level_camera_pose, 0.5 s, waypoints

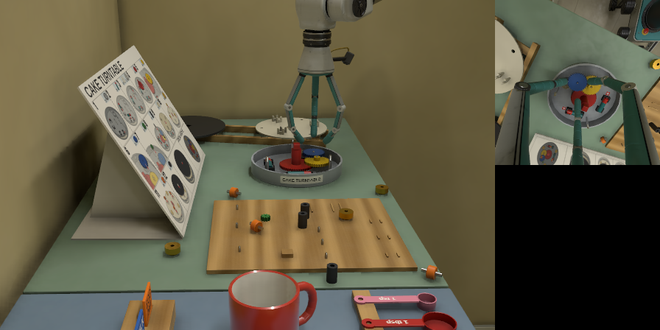R 144 391 1231, 0 100 0, -12 0 -99, 48, tips 0 -30 199, 26 15 199, -26 16 199. Base. Camera 459, 0 35 94, 100 1 0
R536598558500600500488500401048t500500500i500500500m500500500 B500500500

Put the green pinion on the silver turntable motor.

R528585535500600500490500400028t500512499i486492497m514492497
